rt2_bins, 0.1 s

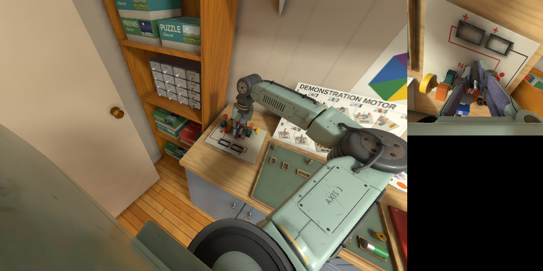R 739 153 82, 4 2 -100, -34 94 0, 13. Base. Camera 225 42 562, 59 36 -72, 52 -85 0

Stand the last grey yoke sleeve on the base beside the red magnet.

0 128 128 128 128 128 128 240 128 128 128
